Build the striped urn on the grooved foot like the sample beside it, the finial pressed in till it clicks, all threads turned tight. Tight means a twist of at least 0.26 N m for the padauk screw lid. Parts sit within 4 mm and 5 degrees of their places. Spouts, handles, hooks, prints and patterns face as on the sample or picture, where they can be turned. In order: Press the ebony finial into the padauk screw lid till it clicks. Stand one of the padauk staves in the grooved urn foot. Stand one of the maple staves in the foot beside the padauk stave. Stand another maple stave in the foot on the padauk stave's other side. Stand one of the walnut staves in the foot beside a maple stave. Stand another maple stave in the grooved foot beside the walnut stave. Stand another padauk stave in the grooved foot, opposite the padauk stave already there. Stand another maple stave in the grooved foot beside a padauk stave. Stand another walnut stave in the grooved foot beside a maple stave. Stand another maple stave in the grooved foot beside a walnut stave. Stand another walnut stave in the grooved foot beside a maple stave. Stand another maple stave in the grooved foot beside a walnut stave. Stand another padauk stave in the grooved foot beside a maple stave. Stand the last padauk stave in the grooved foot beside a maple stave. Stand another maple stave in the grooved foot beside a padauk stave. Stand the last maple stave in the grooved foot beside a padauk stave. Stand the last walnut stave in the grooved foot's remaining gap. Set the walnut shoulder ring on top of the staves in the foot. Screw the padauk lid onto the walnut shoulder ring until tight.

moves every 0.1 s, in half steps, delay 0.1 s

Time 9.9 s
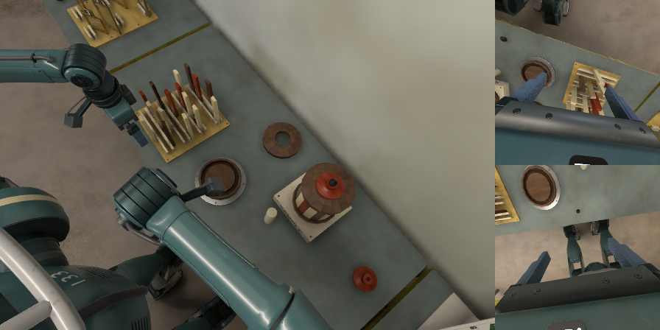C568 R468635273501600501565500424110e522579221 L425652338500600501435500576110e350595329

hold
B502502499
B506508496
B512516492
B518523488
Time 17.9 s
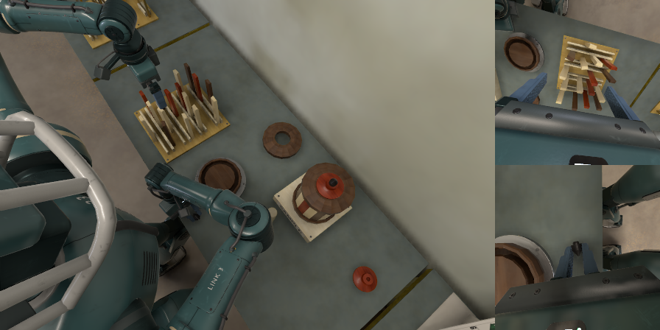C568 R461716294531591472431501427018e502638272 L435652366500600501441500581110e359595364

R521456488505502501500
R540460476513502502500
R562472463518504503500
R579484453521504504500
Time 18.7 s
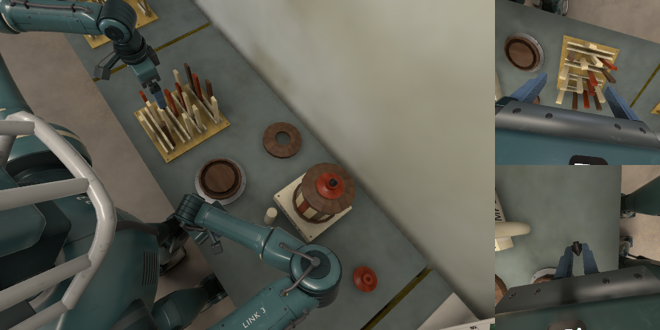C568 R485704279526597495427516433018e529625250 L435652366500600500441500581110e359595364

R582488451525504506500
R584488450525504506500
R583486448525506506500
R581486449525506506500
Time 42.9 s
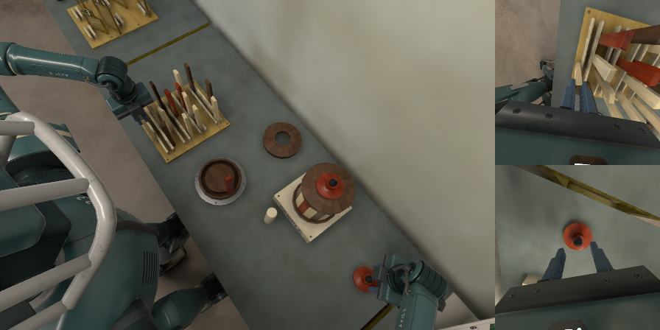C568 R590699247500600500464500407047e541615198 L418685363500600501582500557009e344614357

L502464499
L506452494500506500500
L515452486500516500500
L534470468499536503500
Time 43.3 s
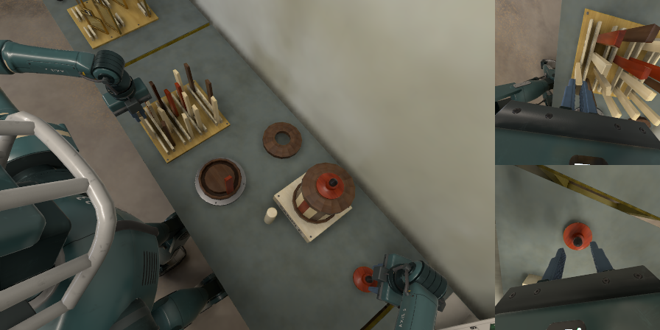C568 R590699247500600500464500407047e541615198 L419678362500600501583499556009e344613356

L553490452499554503500
L564500443500566500500
L566502439500568500500
L569500436498570501500
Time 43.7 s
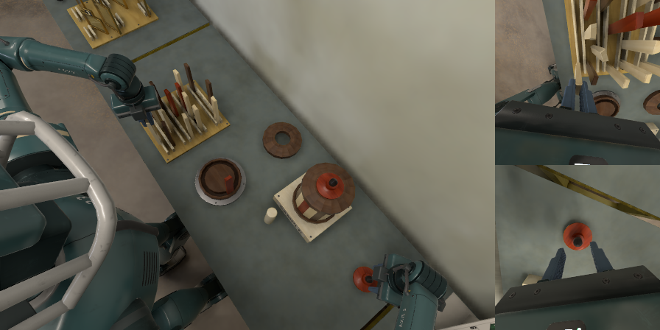C568 R590699247500600500464500407047e541615198 L429675353499600501598501522009e355617365

L572500436498572501500e612524547
L570500437499572498500
L570500437499570498500
L570502437498570501500
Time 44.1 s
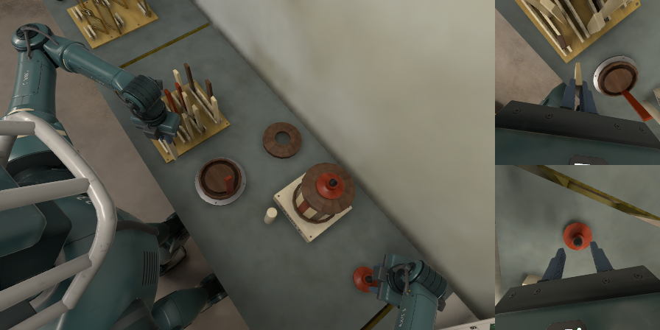C568 R590699247500600500464500407047e541615198 L444675339499600502595501468009e379623375

L570500437498570501500
L570500437499570498500
L570500437499570498500
L569502440498566501500
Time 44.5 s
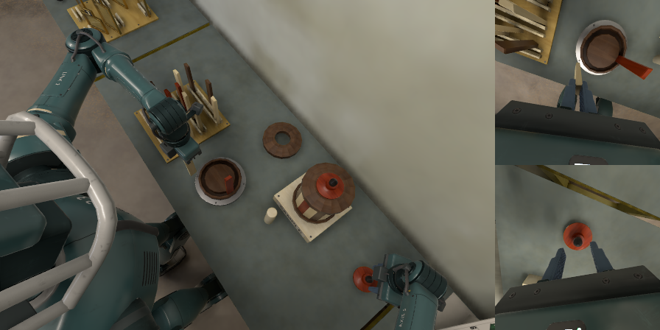C568 R590699247500600500464500407047e541615198 L460675325499600501565501424009e406628376

L567502444497560499500e596500470
L559504458499542498500
L550506470499524498500
L539506479499510498500
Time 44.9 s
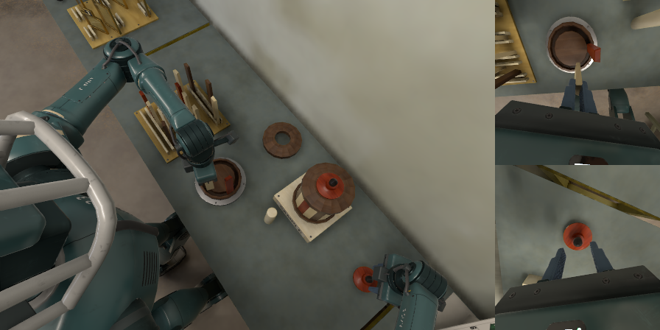C568 R590699247500600500464500407047e541615198 L474675313499600501527501404009e427628371

L531506486
L516504493
hold
L500500500
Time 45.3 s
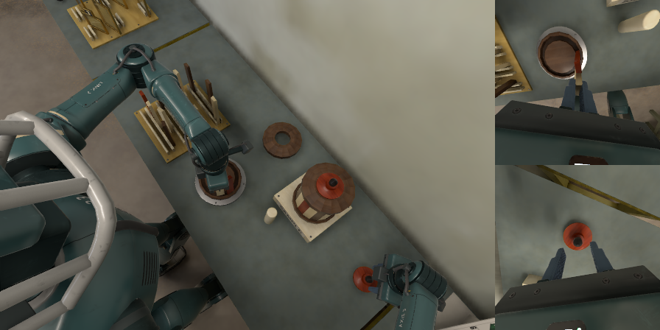C568 R590699247500600500464500407047e541615198 L481677309500600501522501403009e433629367

hold
hold
L504504502
L508508505
L509512504499500498500
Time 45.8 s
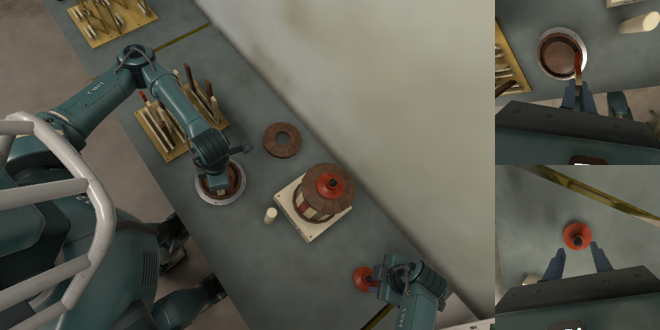C568 R590699247500600500464500407047e541615198 L481677310500600501523501403009e433629367

L505514501
L501516502
L501516502
L500516500
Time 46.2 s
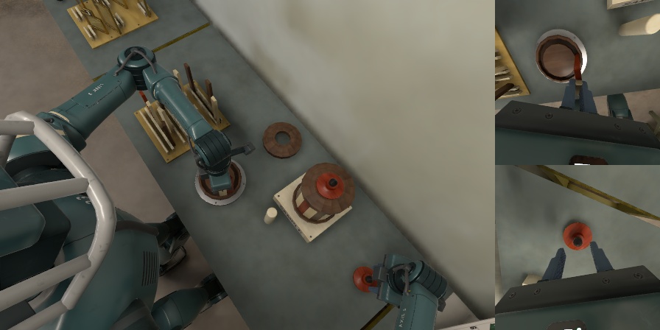C568 R590699247500600500464500407047e541615198 L482680310501600500523500403009e433631367

L500514500
L500508500
hold
hold
L500502500500500500517
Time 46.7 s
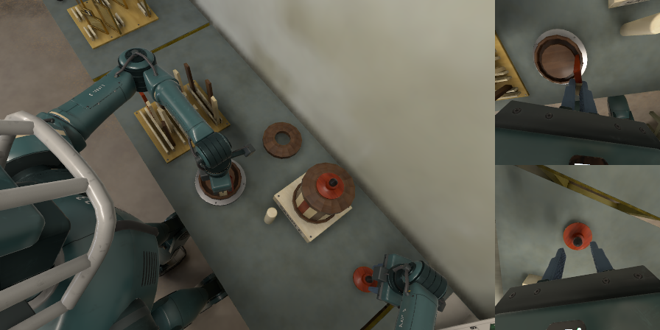C568 R590699247500600500464500407047e541615198 L482683310501600500523500403009e432632367

hold
hold
hold
L500490500
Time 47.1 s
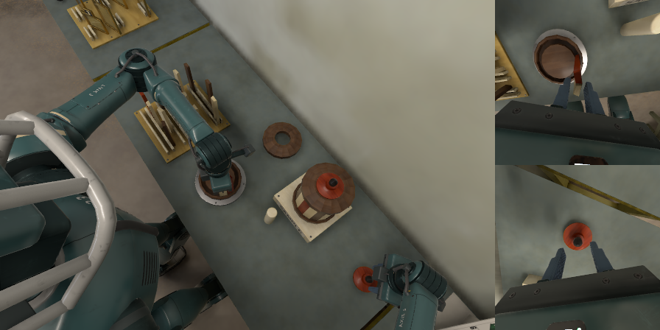C568 R590699247500600500464500407047e541615198 L482683310501600500523500403026e432632367

L500472500
L496460509500506500500
L490460527500516500500
L481472553500530500500
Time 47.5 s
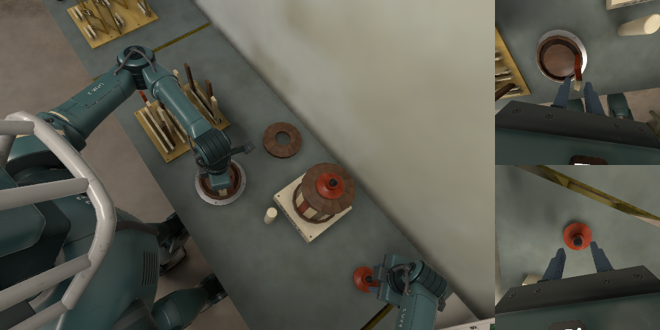C568 R590699247500600500464500407047e541615198 L482678311501600500521500402026e432630368

L469486581500546500500
L462498597500556500500
L462502600500560500500
L463502601500560500500
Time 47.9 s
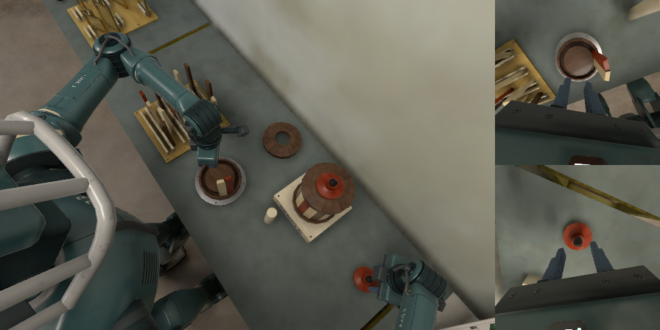C568 R590699247500600500464500407047e541615198 L476674327501600500490501401026e417627374

L462500604500562500500
L459502603500562500500
L461502602500560500500
L463502599500556500500
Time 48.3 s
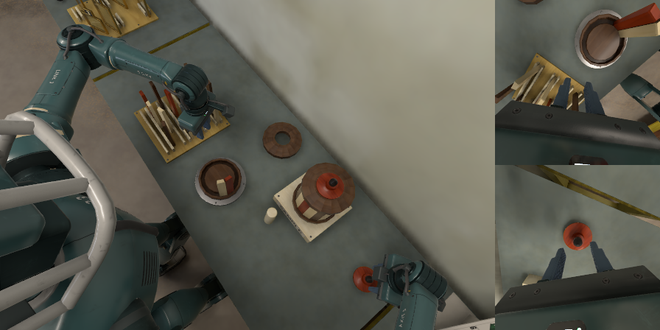C568 R590699247500600500464500407047e541615198 L468674350501600500447500415026e397625377

L468504587502548499500e449486496
L473506572502536499500
L481510551503520501500
L489512532501508502500
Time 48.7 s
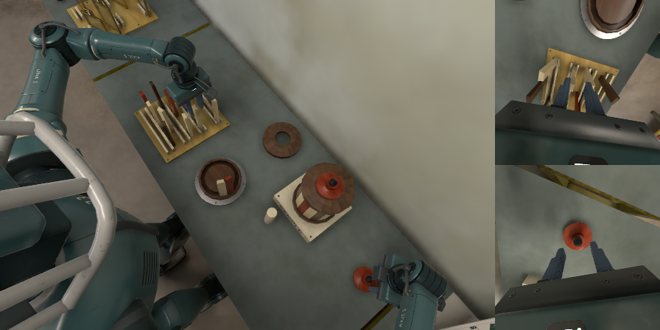C568 R590699247500600500464500407047e541615198 L460675369501600500421501439026e384623376

hold
L499502503500502500500
hold
hold
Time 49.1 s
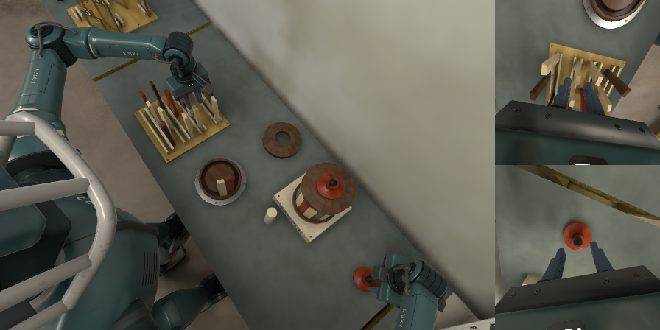C568 R590699247500600500464500407047e541615198 L459677373500600500418500442026e383623376

L499508498
L499518498
L500526500
L501528502502500499500
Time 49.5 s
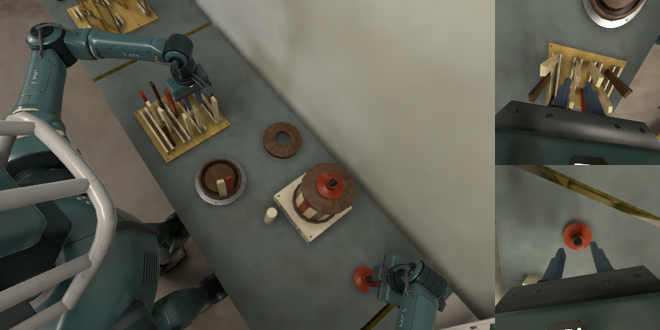C568 R590699247500600500464500407047e541615198 L459679373500600501418500443026e383623376

L500526500
L499522498500500500474
L498514501
L501506502
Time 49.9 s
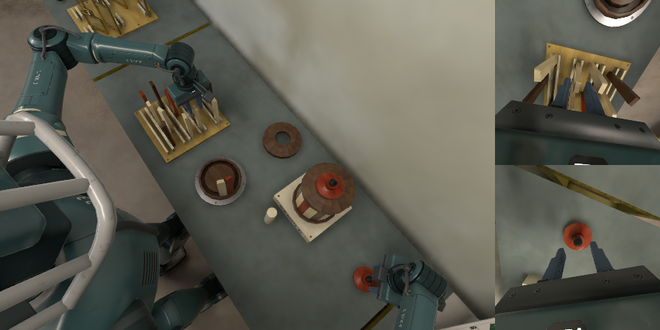C568 R590699247500600500464500407047e541615198 L459684373500600501418501443023e383625376

hold
hold
hold
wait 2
L500484500
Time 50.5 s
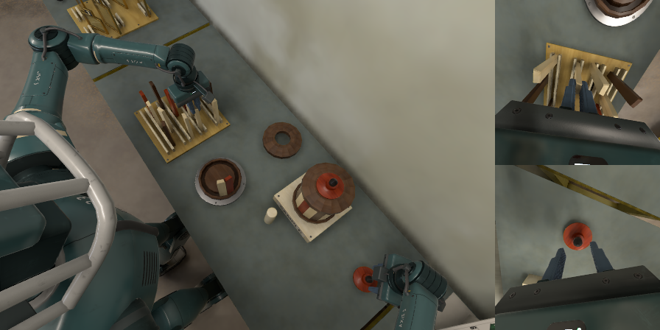C568 R590699247500600500464500407047e541615198 L459685373500600501418501443009e383625376

L501464497
L505452492502504499500
L510452482500512500500
L525468460501530502500
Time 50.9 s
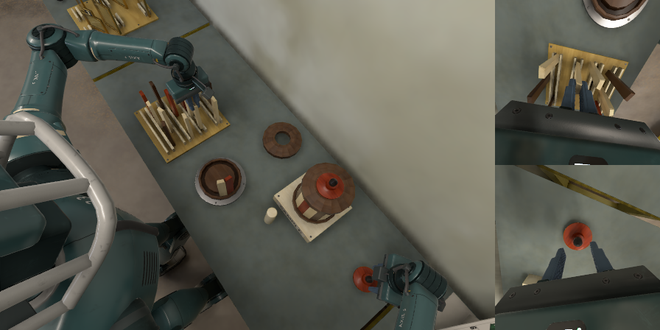C568 R590699247500600500464500407047e541615198 L459679373501600502417501444009e383624376

L539488437501544502500
L548500420498554501500
L552502415498558501500e574504503
L553502413500562500500e581502499
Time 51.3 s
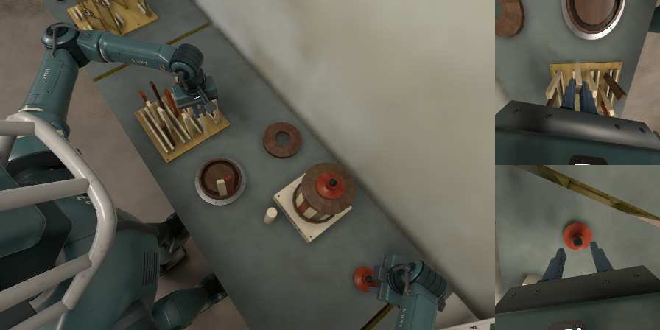C568 R590699247500600500464500407047e541615198 L467675360500600501404500470009e393624377

L554500414499562498500e580504494
L554500414497560499500e588502487
L552500415498558501500
L551500418500554500500
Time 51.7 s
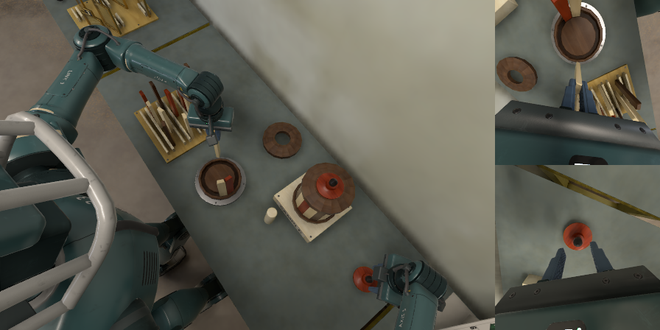C568 R590699247500600500464500407047e541615198 L479675341500600501402500517009e412624376

L547504423499548498500
L538506438499532498500
L527506451500516500500
L522506463500506500500
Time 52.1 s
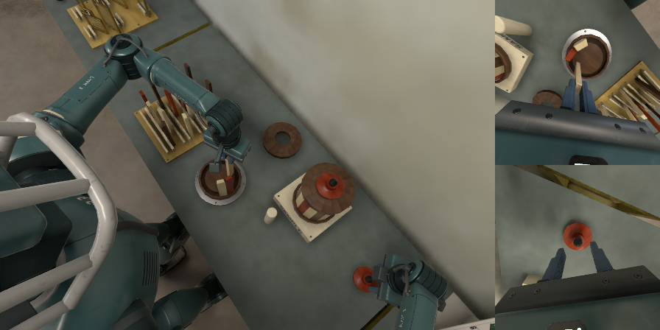C568 R590699247500600500464500407047e541615198 L489675324500600501413500550009e429625370

L518506471
L509504483
hold
L500500500
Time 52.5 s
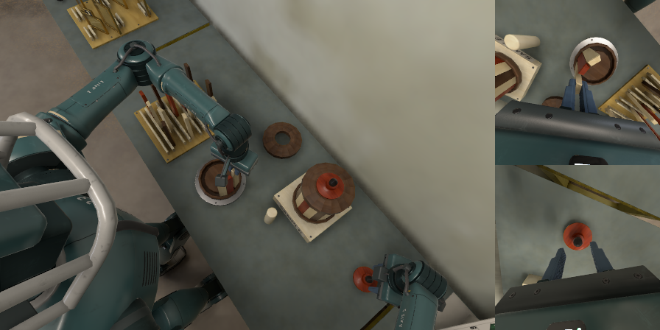C568 R590699247500600500464500407047e541615198 L492677317500600501415500553009e435626367

hold
L500500500500502500500
L496504498
L493508497
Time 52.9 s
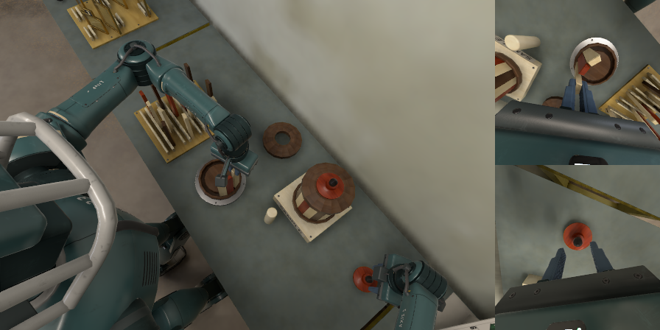C568 R590699247500600500464500407047e541615198 L492677317501600501415500553009e435626367

L493514497
L496516498
L497516499
L497516499
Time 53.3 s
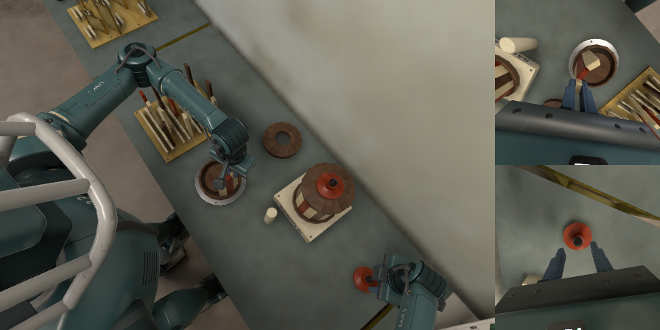C568 R590699247500600500464500407047e541615198 L491680317501600501415500553009e434628367

L499516498
L500514500
L500508500
L500502500
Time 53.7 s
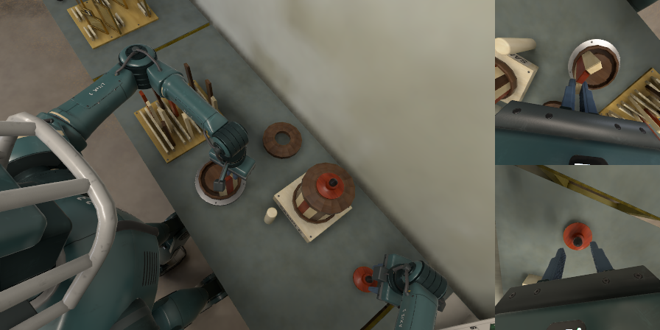C568 R590699247500600500464500407047e541615198 L491683317501600500415500553009e434629367

hold
hold
L500502500500500500517
hold
hold
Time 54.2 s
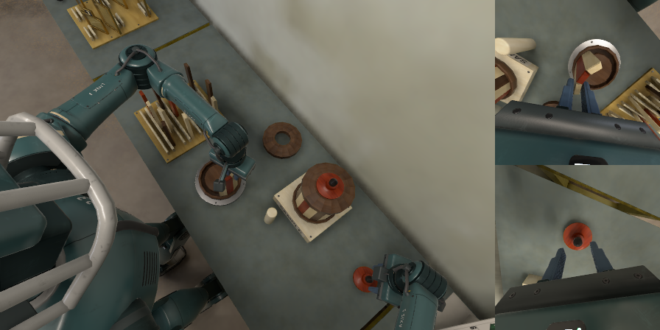C568 R590699247500600500464500407047e541615198 L491683316501600501415500553020e434629367

hold
L500488500
L500470500
L492456507500494500500
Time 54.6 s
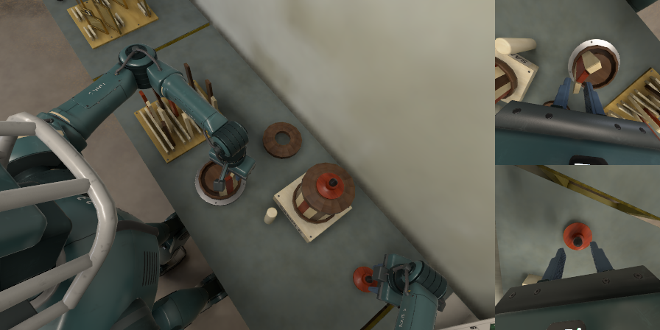C568 R590699247500600500464500407047e541615198 L491681317501600501415500553026e434629367

L477450516500484500500
L454462532500468500500
L429478549500450500500
L414490558500442500500
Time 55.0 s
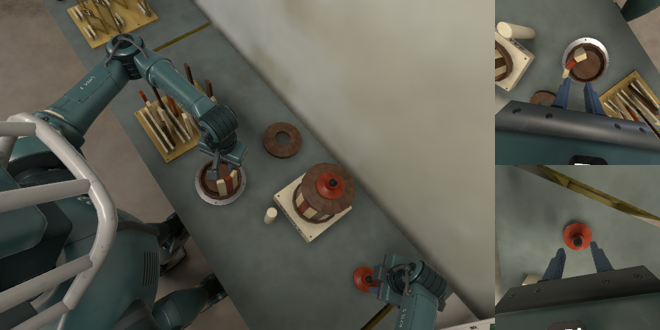C568 R590699247500600500464500407047e541615198 L484672322501600501407501537026e429625370

L410496563500442500500
L408500564499448503500
L409504566499456503500
L412508567500464500500
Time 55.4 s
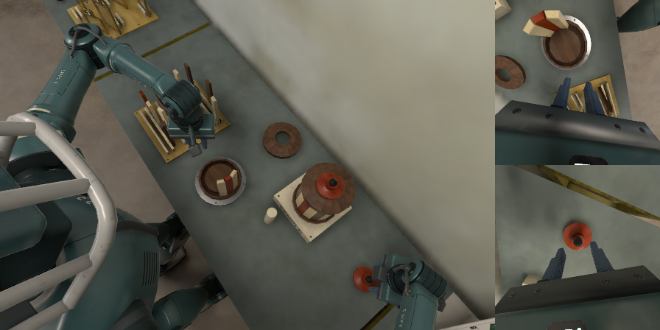C568 R590699247500600500464500407047e541615198 L464671336501600500400501496026e404624377

L412512567500472500500
L416512566501478502500
L423514562501482502500
L433516552500484500500
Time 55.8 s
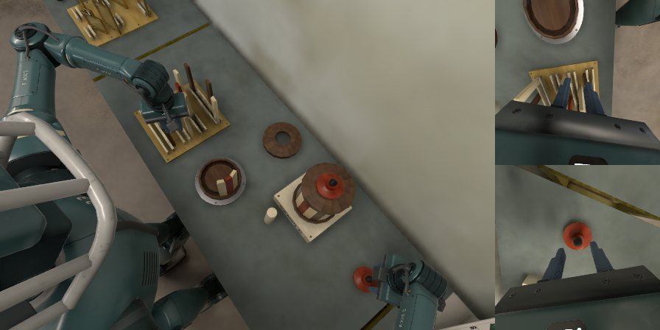C568 R590699247500600500464500407047e541615198 L445674351500600501403501476026e376622374

L452516536500488500500
L473510521
L489504509501498502500
hold
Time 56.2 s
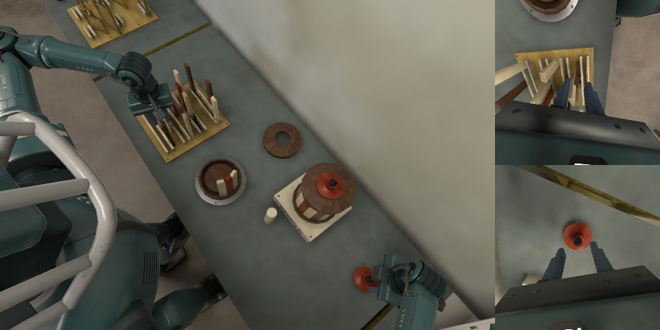C568 R590699247500600500464500407047e541615198 L436677358500600501405501469026e361620368

hold
L501510502
L501520502500498500500
L501526502
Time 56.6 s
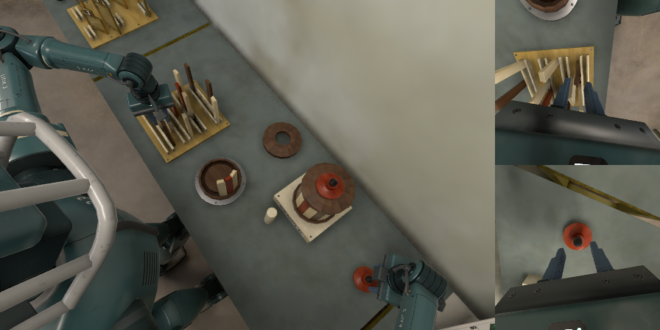C568 R590699247500600500464500407047e541615198 L436678358500600501405500469026e361620368

L501528502
L499528503500498500500
L498522501500498500474
L500514500
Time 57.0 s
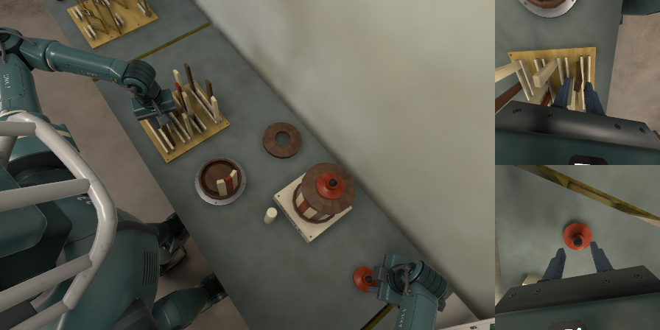C568 R590699247500600500464500407047e541615198 L436684359500600501405500467026e361621369

hold
hold
hold
hold
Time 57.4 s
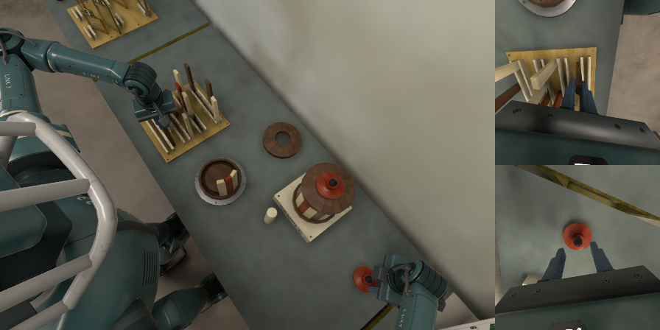C568 R590699247500600500464500407047e541615198 L436685359500600501406500467009e361621369

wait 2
L500480500
L502460499
L507450489500492500500
L518454475500482500500
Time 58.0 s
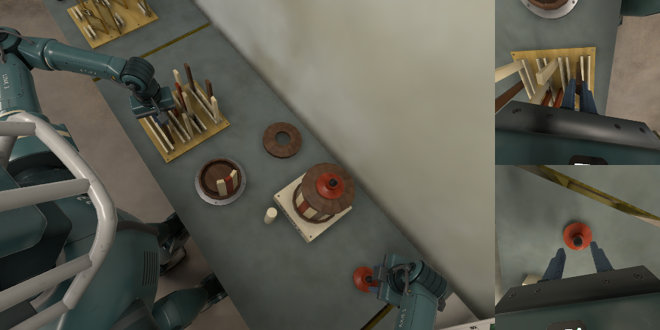C568 R590699247500600500464500407047e541615198 L436679358500600501406500466009e361620369

L539474451501466502500e556504527
L556492430501450502500e589506536
L566500416500440500500e611512534
L569502412500436500500e623522527
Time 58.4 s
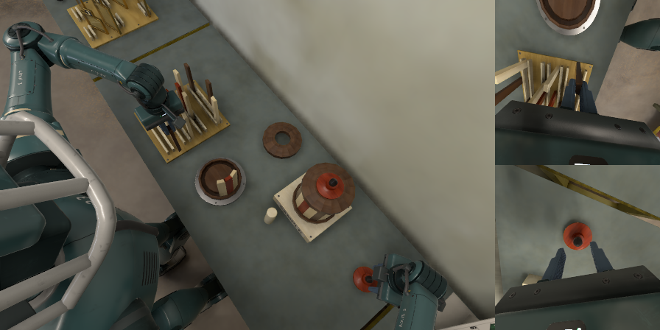C568 R590699247500600500464500407047e541615198 L446674346500600502420501440009e373621373

L569502412500434500500e630524515
L569500412500434500500e634520502
L569500412499438498500e633516488
L566502419500442500500e621512481
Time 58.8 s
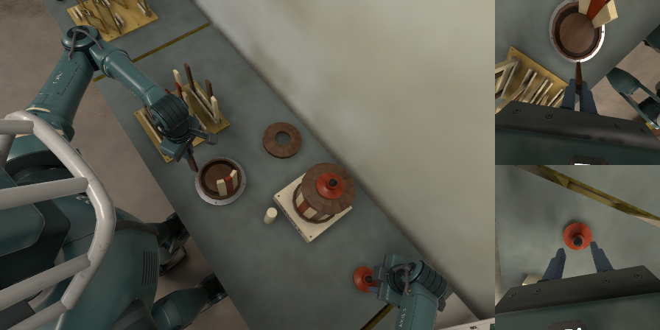C568 R590699247500600500464500407047e541615198 L461675326500600501457501410009e402625377

L556504434500458500500
L545506447499476498500
L536508462499488498500
L527508475
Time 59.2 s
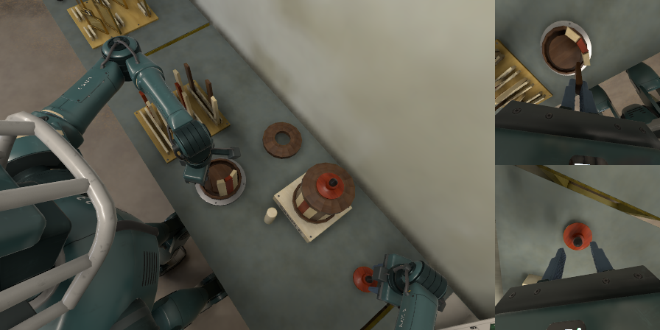C568 R590699247500600500464500407047e541615198 L472676312500600501482501402009e424628372

L515504486
hold
hold
L500500500
hold
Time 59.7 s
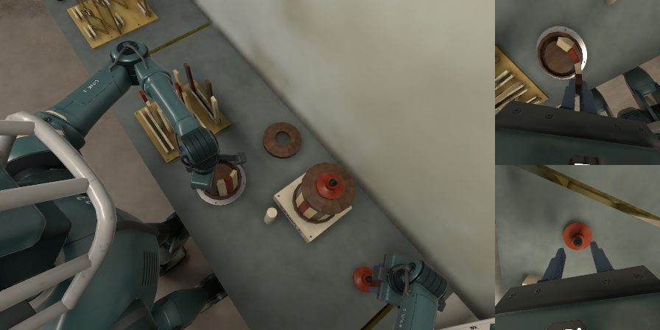C568 R590699247500600500464500407047e541615198 L475677310500600500483500401009e429629369

L504506500502500499500
L510512501501500497500
L507518500
L503522501
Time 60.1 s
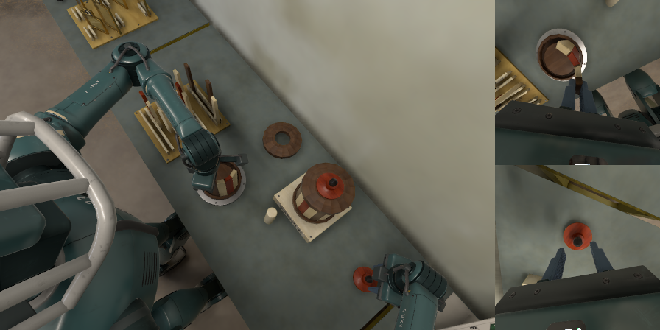C568 R590699247500600500464500407047e541615198 L476678310501600501483501401009e430629369

L501520502
L500518500
L500512500
hold
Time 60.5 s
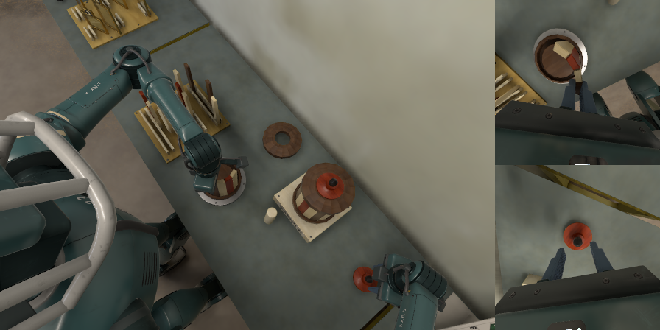C568 R590699247500600500464500407047e541615198 L476683310501600501483501401009e429632369

hold
L500500500500500500517
hold
hold
hold
